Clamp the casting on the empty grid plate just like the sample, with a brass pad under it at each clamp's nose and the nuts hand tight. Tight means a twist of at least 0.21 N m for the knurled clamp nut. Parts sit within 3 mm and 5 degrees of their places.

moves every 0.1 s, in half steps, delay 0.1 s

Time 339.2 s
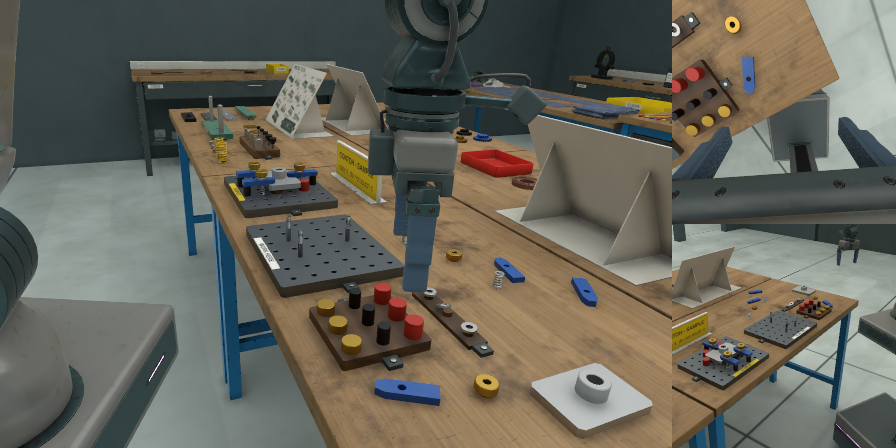C523 R521554356500600499495499400110e439462349

hold
B498500504
B494500516
B488500533
B482499549
R498498504 B477499560
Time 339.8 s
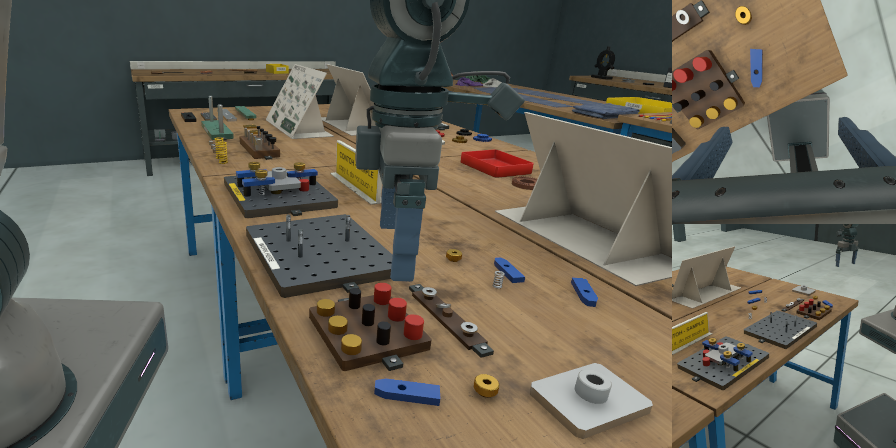C523 R517554363500600500501500400110e436462350

B474498568
B473498572
B472498574
R500500500 B473498569
B476498563
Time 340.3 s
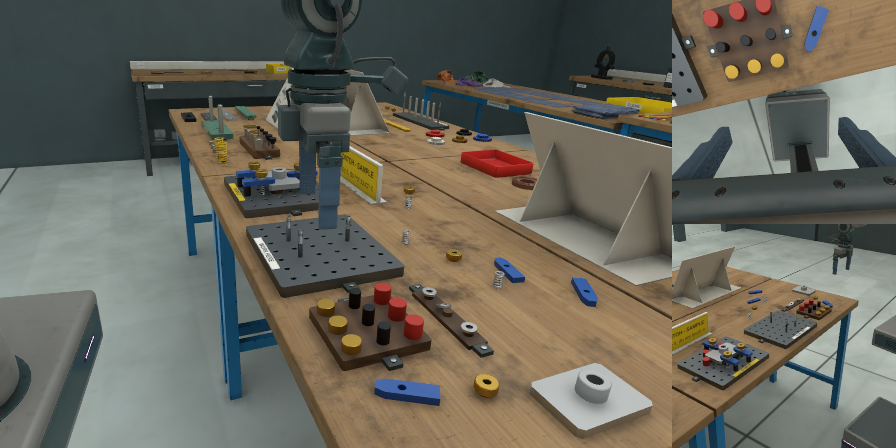C523 R494554390500600499526499404110e421462358

B480499552
B485499538
B491499523
R503502498 B498500511
R503502498 B508500512
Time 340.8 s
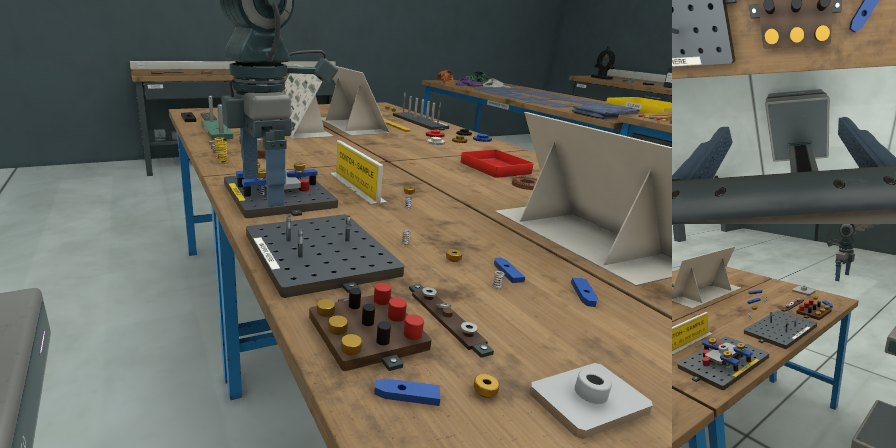C523 R478554404500600499541499409110e408462361

B521500527
B534501547
B543502562
R500500504 B548503570
B550503570
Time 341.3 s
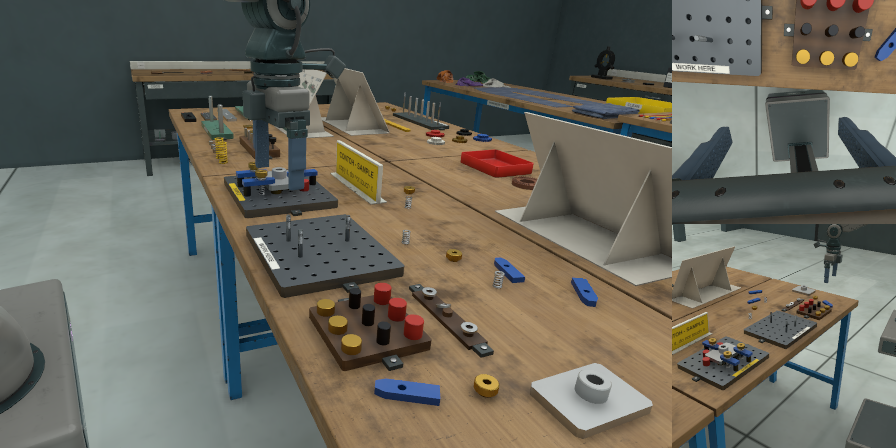C523 R482554424500600500553500415110e417462370

R498500501 B548503566
B541502557
B531502545
R498498497 B519501527
hold
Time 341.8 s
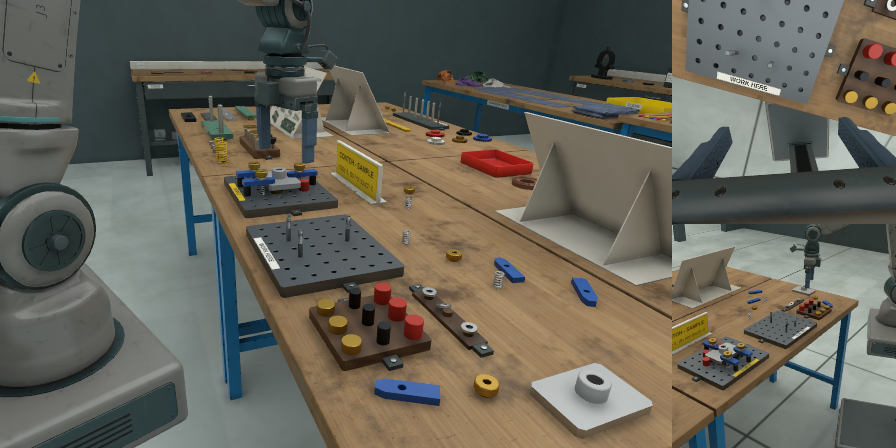C523 R481554455500600499569499428110e429462389

R502498496
hold
hold
hold
hold
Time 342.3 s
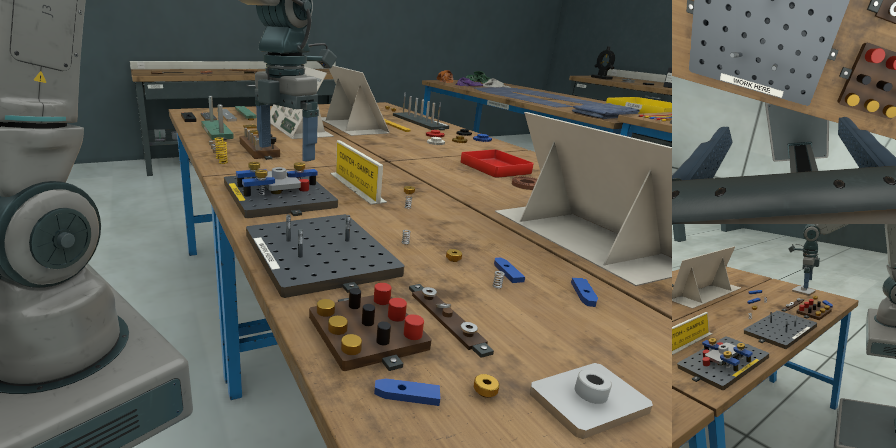C523 R481554455500600499570499428110e430462391

R503506494
R507518484
R520546463
R532572440500500500460
R540596422500500500460
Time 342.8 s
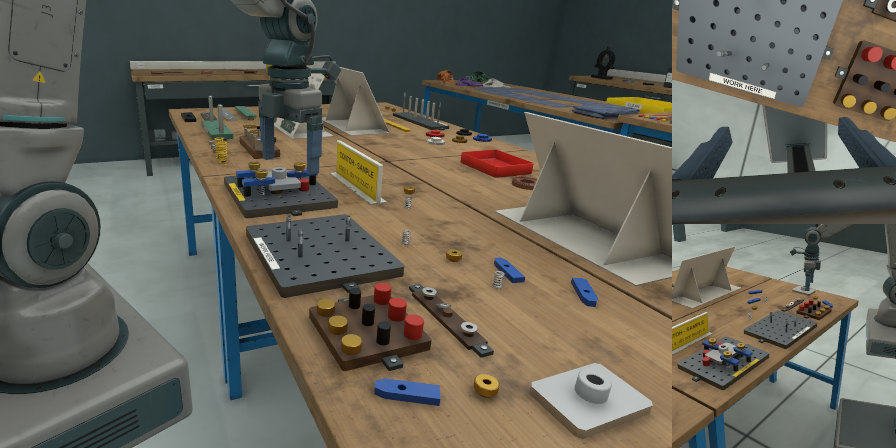C523 R484561450500600499570499428110e431462391

R546608411500500500460
R548612408500500500466
R549610409
R545600417
R537584428
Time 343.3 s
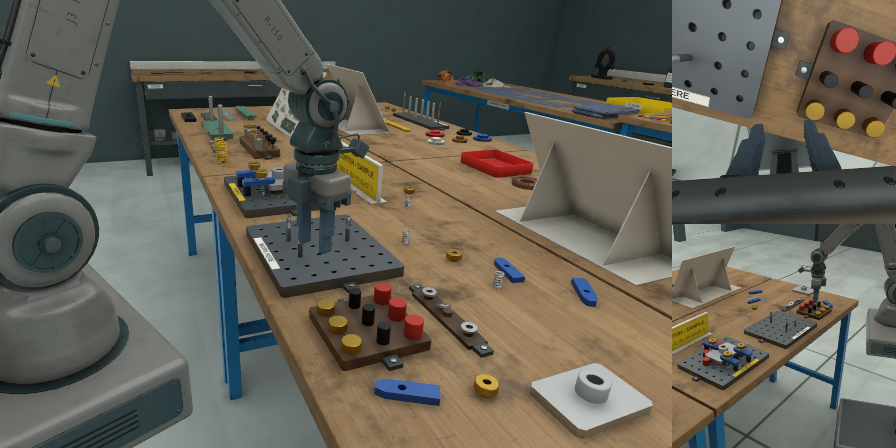C523 R496589427499600500570500428040e442466396

R523556452
R513530474
R504510491
hold
hold
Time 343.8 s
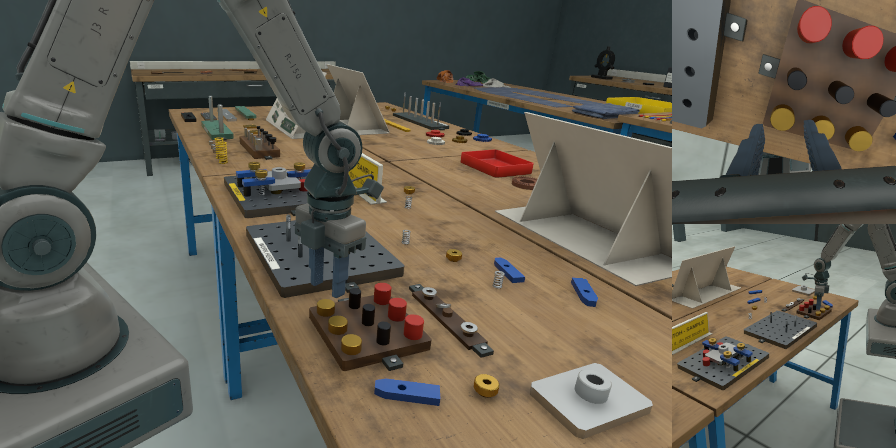C523 R501600418500600500570500428040e452470398

hold
hold
R500518500
R498536501502502499500
R499542503
R498536501
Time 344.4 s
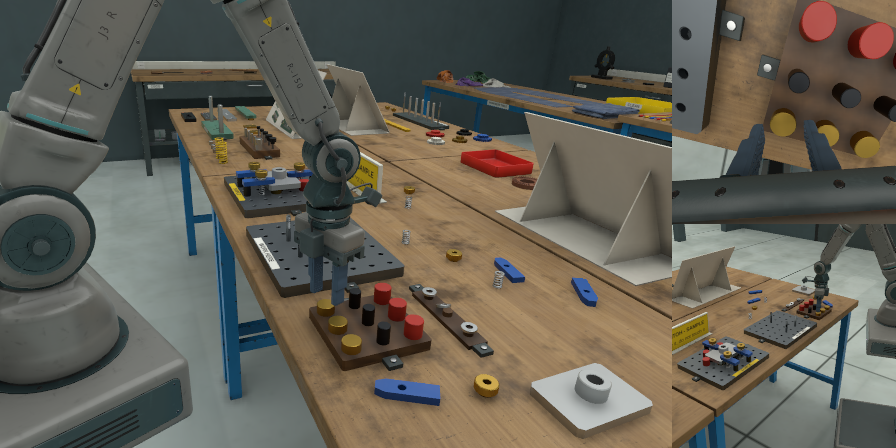C523 R501605418500600500569500428040e454472400

R497528499
R500518500
R500510500
R500502500500500500460
hold
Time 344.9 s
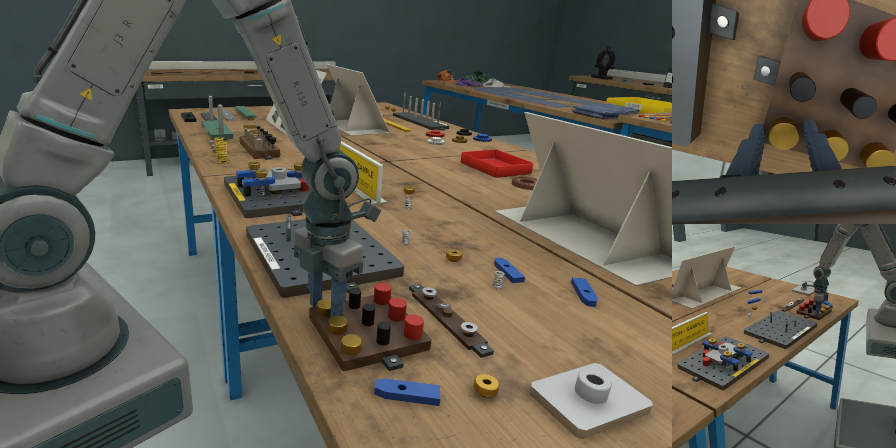C523 R500610418500600500569500428040e459475402

hold
hold
R500498500
R500490500
R500476500
R500448500
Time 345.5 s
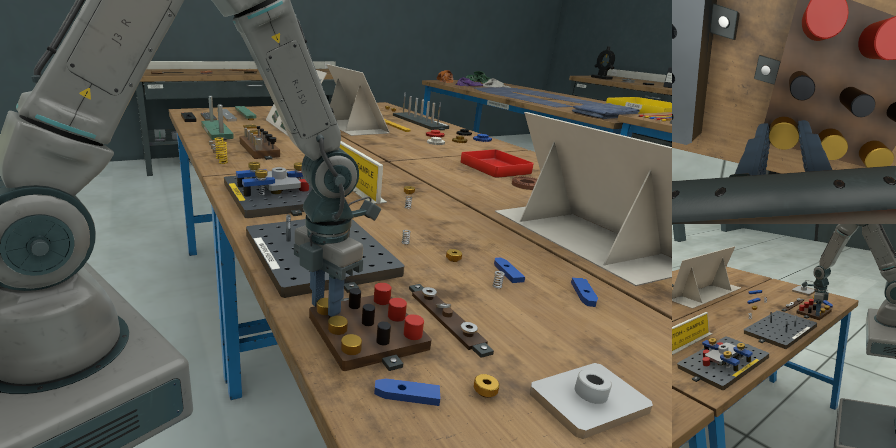C523 R500609418500600500569500428029e459474402

R499424505
R496416521
R492424542
R489450573
R485476603
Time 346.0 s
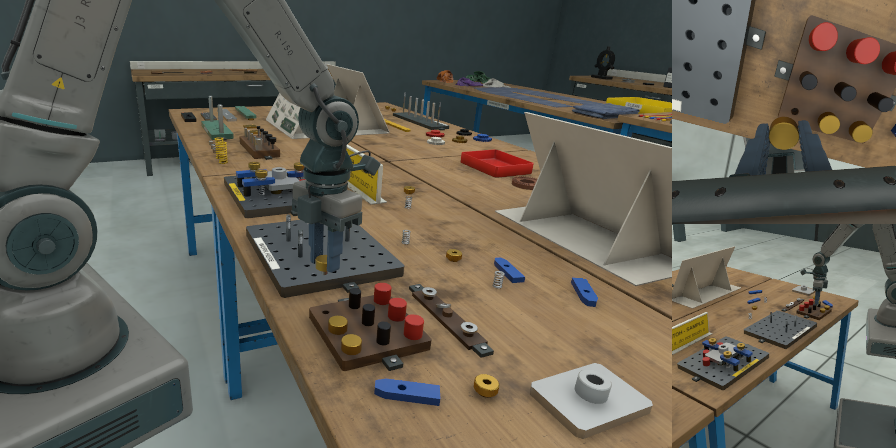C523 R499590424500600500569500428029e446467396

R481494624
R480498629
R478498630
R479502632
R479516632
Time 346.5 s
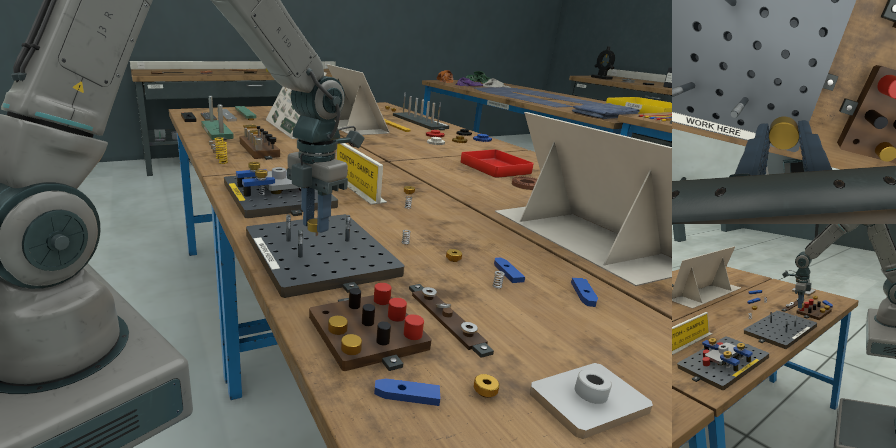C523 R494589457500600500569500428029e445472409

R480532627
R483550611
R486558591
R490546559
R496526530
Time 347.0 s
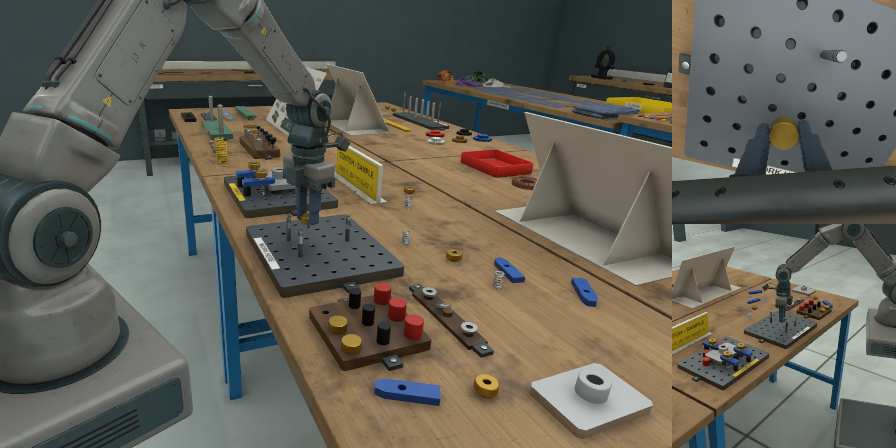C523 R489600486500600499569499428029e447485429

R501510509
hold
hold
hold
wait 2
R500508500
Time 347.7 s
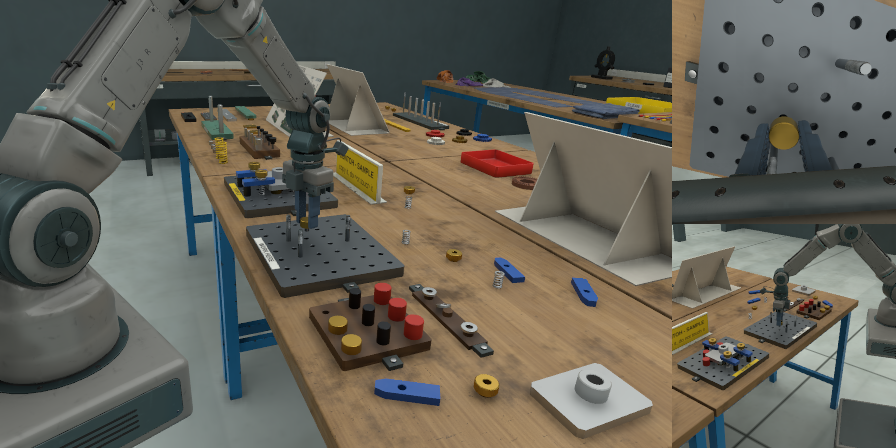C523 R489602488500600500569500428029e448488432

R498518501
R498520501499500503500
R498514501
R500516500
R500518500
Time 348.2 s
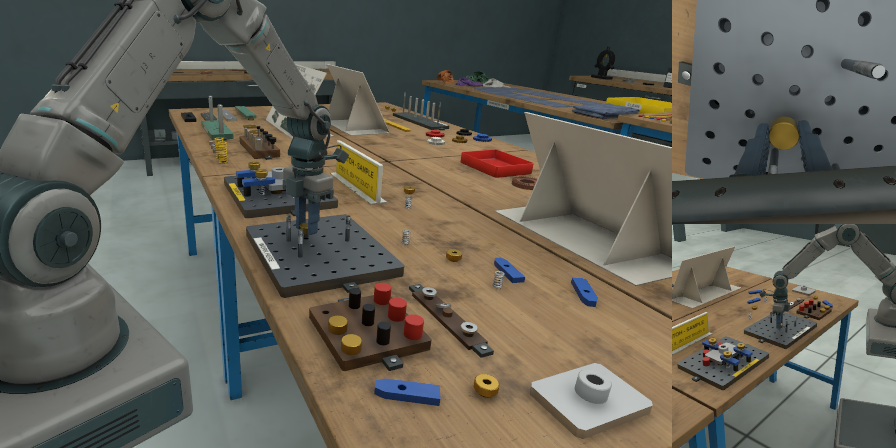C523 R489606488499600500569500428029e449490433

R500518500
R500512500
R500506500
hold
hold
R500502500500500500510
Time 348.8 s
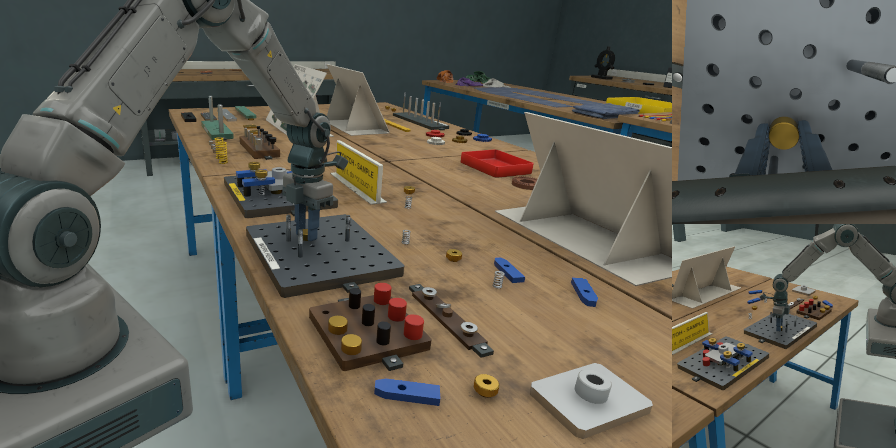C523 R489609488499600500569500428029e450492435

R500502500500500500509
hold
hold
R500492500
R500482500
R501460497
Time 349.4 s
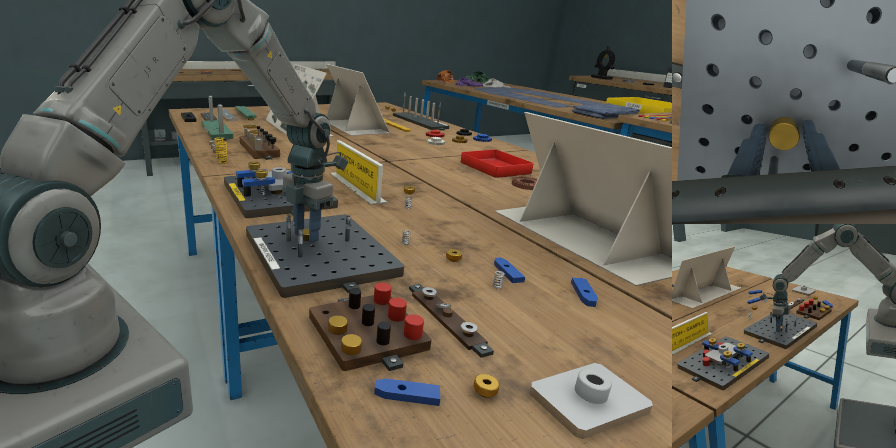C523 R489609488499600500569500428038e450492435

R501434497e478468478
R503424485
R507436464
R515460434500500500500
R522482402
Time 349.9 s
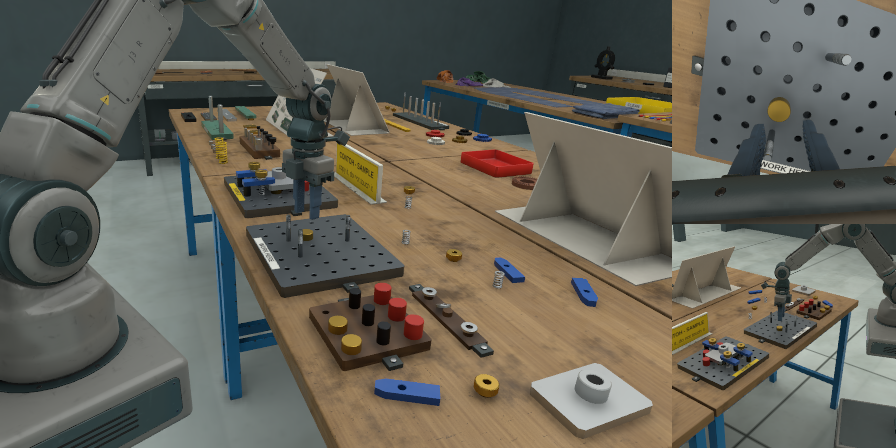C523 R489594485499600500569500428038e446483428

R525496379500500500503
R527500369
R527500367
R527500367
R527500367
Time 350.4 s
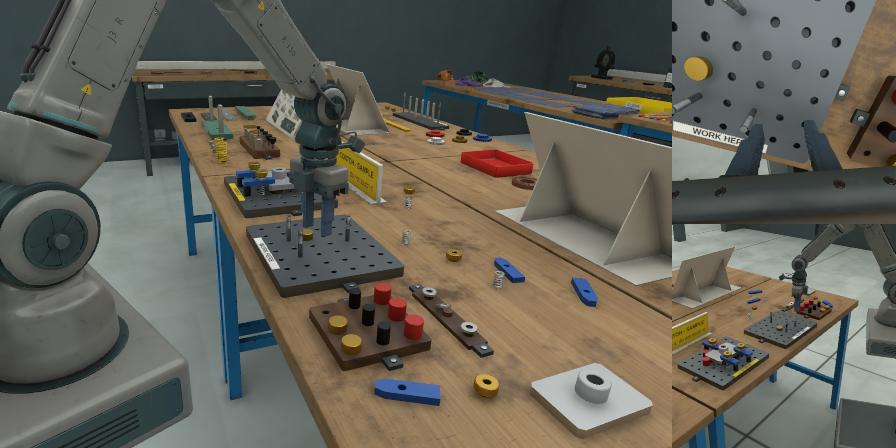C523 R496592454500600501569501428041e447473411

R527500367
R527502367
R528504371
R523514388
R517532414
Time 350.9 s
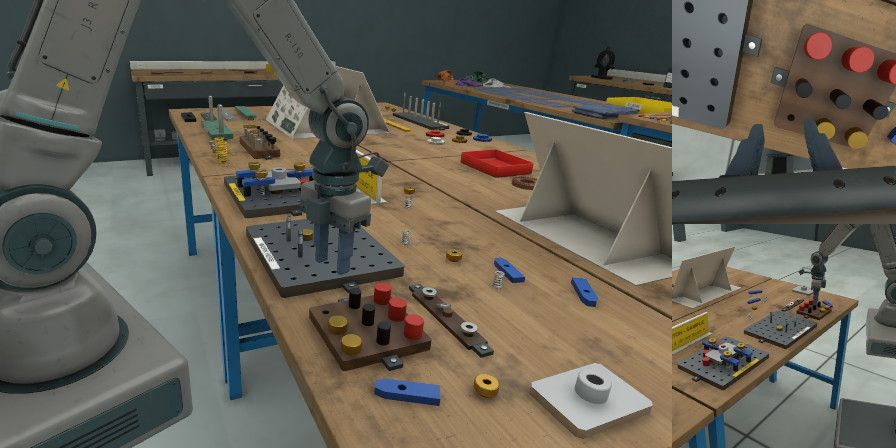C523 R503592419499600501569501428041e449468395

R511540443
R507534473
R502520492499500498500
hold
hold
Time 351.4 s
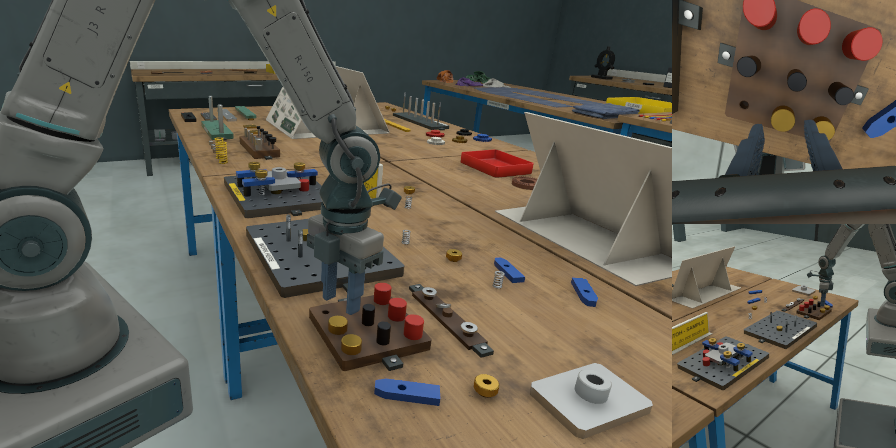C523 R506600406499600500569501428041e456470393

hold
R500500500
R500510500
R497526499
R497538499
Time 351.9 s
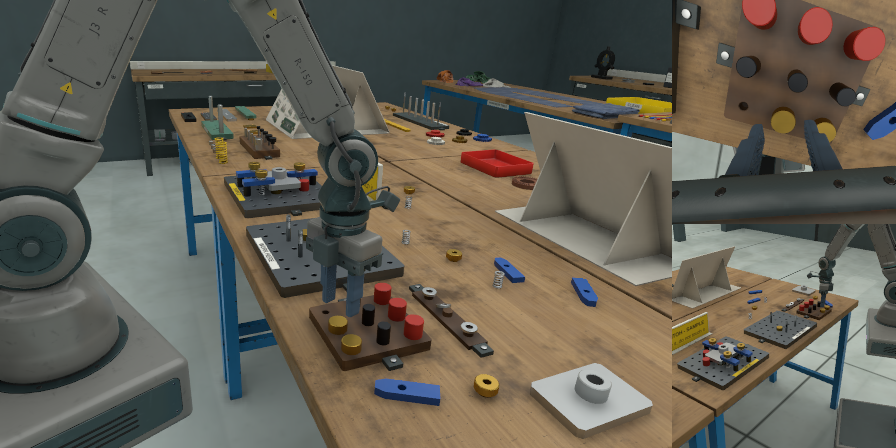C523 R506602406500600500569500428041e456470393

R497538499
R497532499
R499522498
R499512498
R500504500
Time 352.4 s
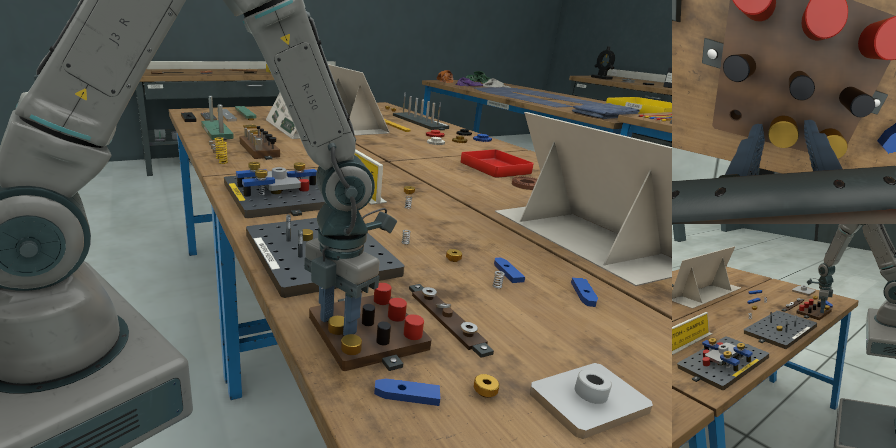C523 R505610406500600500569500428041e462474396

R500500500500502500460
R500500500
hold
hold
hold
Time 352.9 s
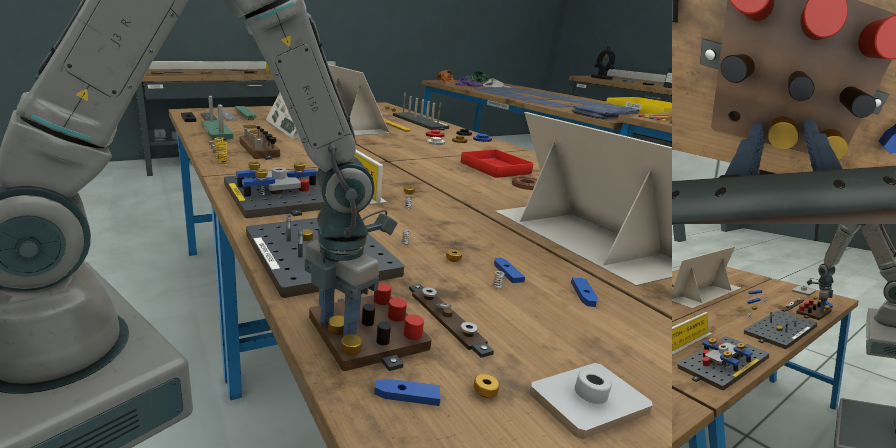C523 R505610406500600500569500427040e463474396

hold
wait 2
R500494500
R500482500
R500458500
R499432503
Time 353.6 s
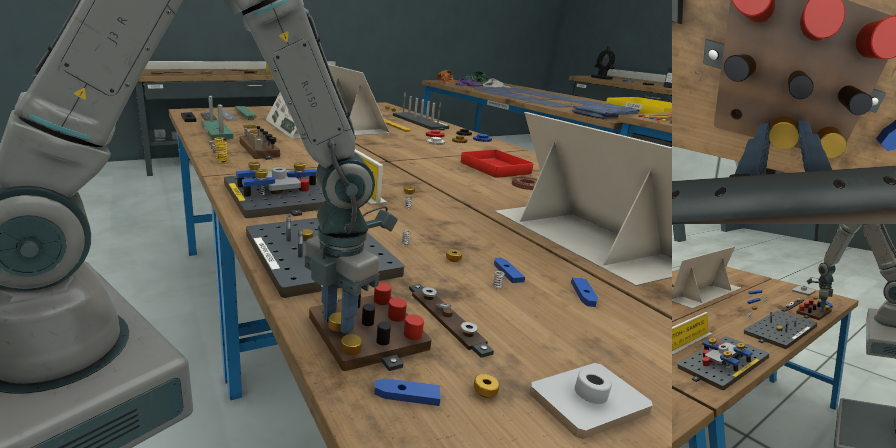C523 R505608406500600500569501427029e462474395

R497430518
R493452541
R492478574
R487492606
R482498630
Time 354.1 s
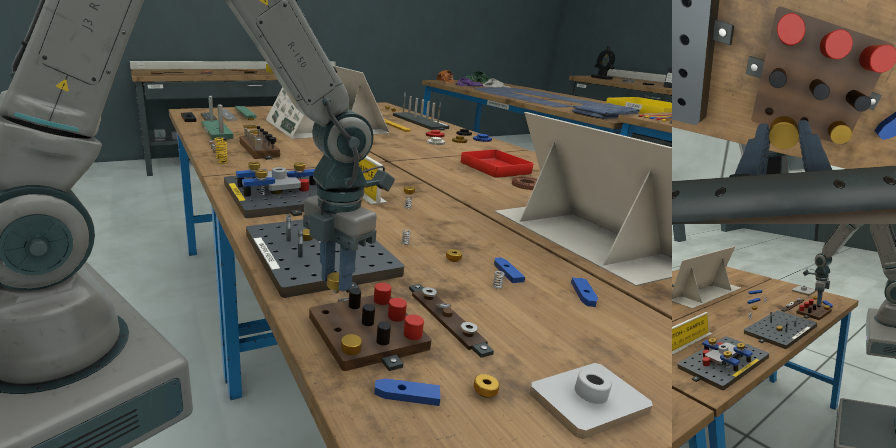C523 R504595417500600500568500427029e451469395

R480500638500498500500
R479500641
R479500641e491530572
R482508633
R484524617
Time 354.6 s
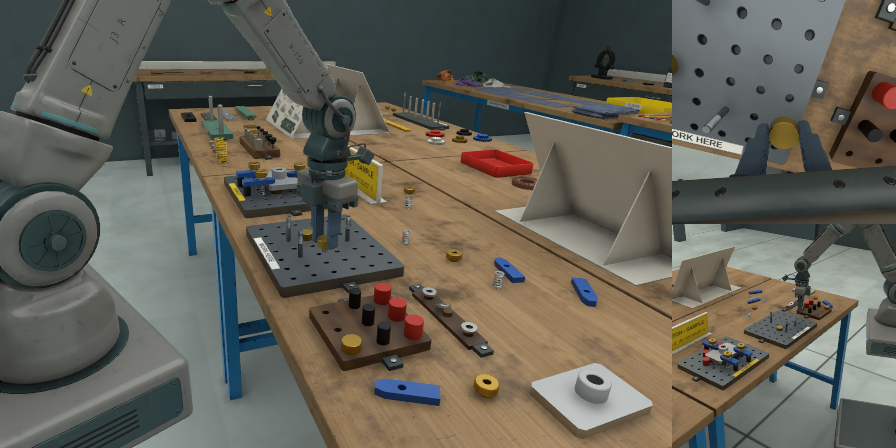C523 R499595454500600499569500428029e450474411

R489534585
R494532550
R499520522
hold
hold
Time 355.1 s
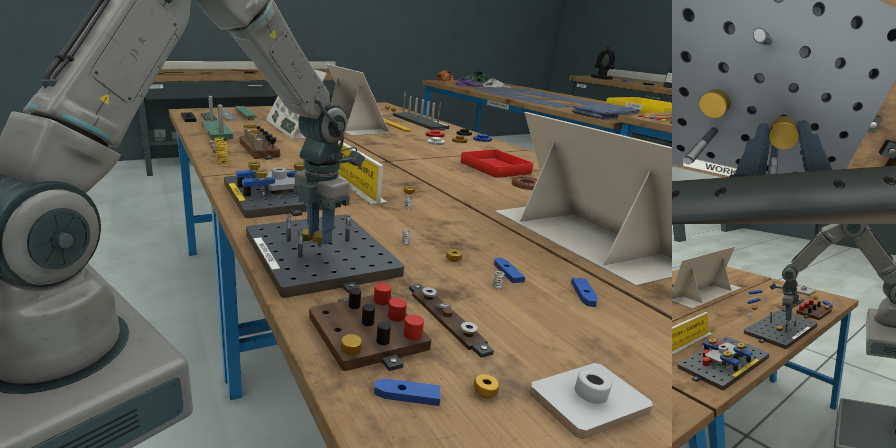C523 R497602470500600500569500428029e451483424

R499498498
hold
hold
R499508498
R496518498
R497518499
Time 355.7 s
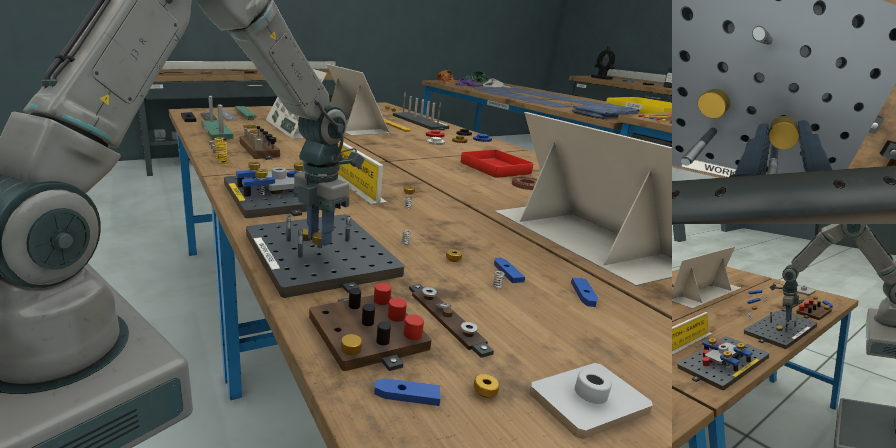C523 R496603469500600500569500428029e451483424

R500512500
R502514499
R500520500
R500518500
R500514500
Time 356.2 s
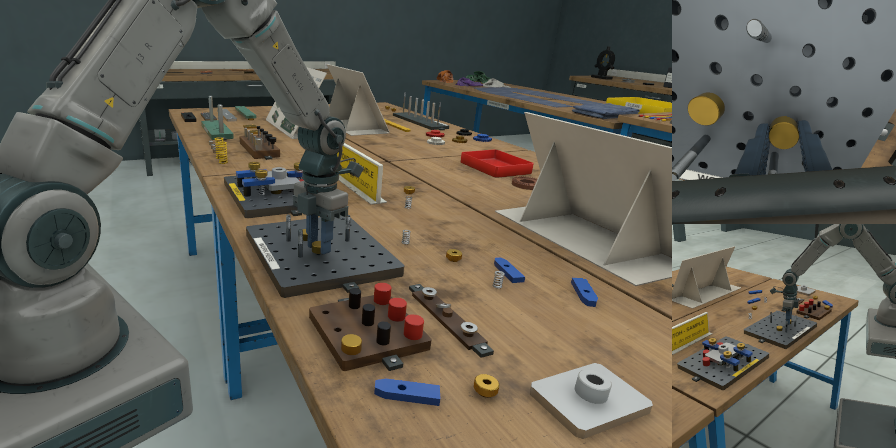C523 R496608470500600500569500428029e452485426

hold
hold
R500502500500500500510
R500502500500500500509
hold
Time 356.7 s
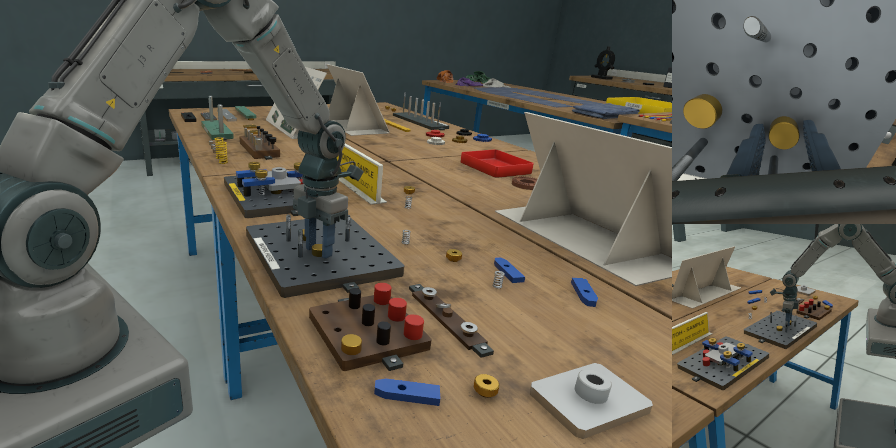C523 R496609470500600500569500428039e453486427

hold
R500496500
R500486500
R499470498
R499452498
R501442497
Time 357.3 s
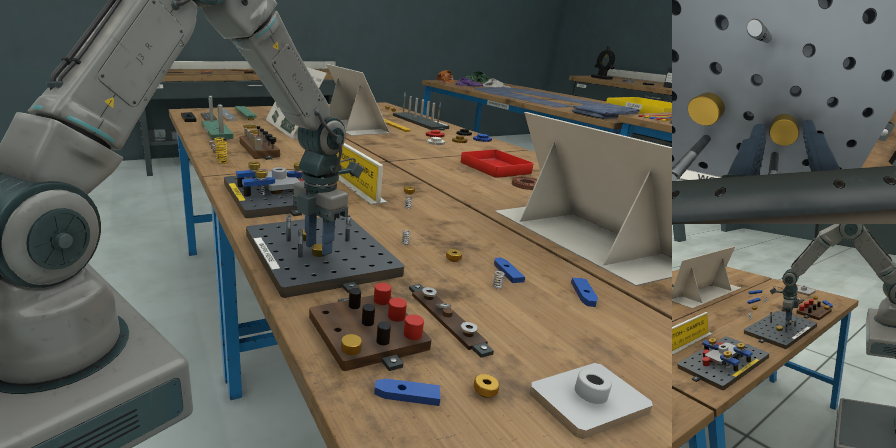C523 R496606470500600500569500428038e452484426

R504456484
R507482464
R515498425
R520500394500500500503
R524498369
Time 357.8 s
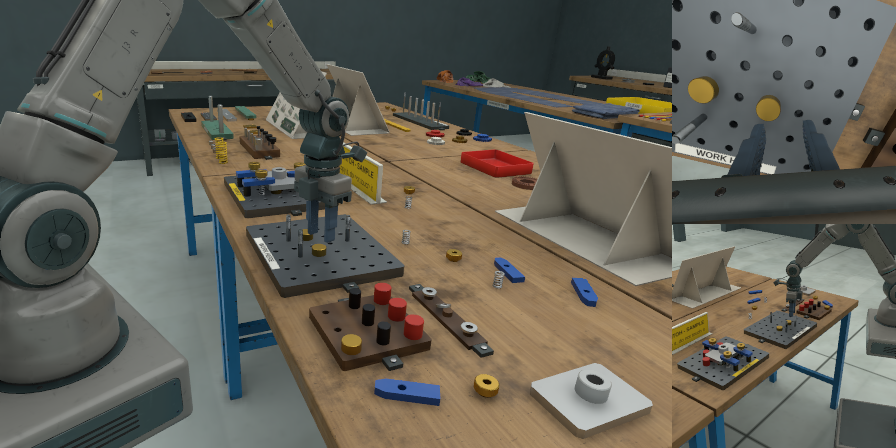C523 R498598462500600500569500428038e450478418

R526498361
R527500358
R527500358
R527500358
R526500361
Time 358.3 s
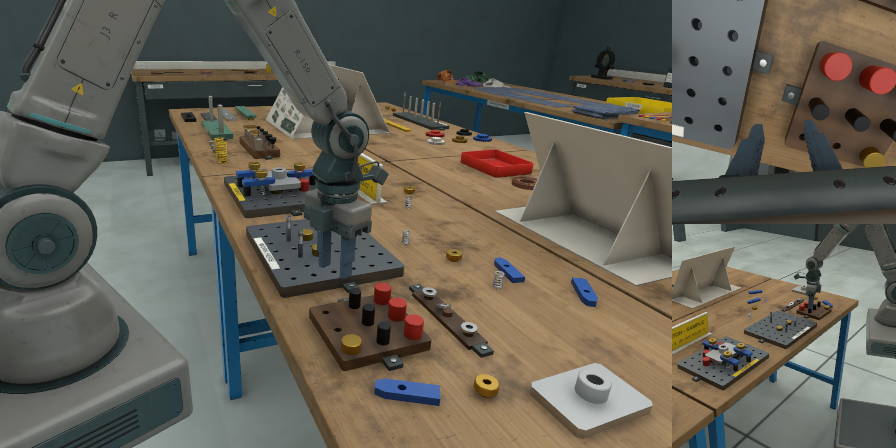C523 R505598425500600501569500428041e453471401

R522500374
R519502392
R513510430
R507516464
R504512486
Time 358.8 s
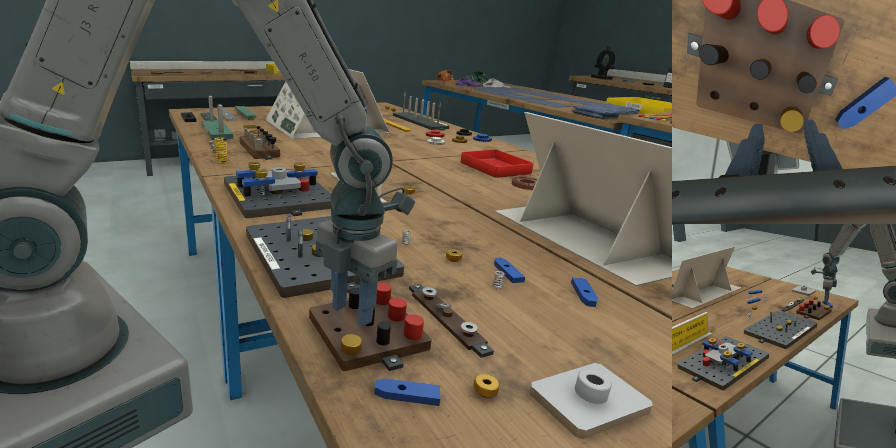C523 R510599395500600501569501428041e457470388

hold
hold
hold
R498518501
R498534501
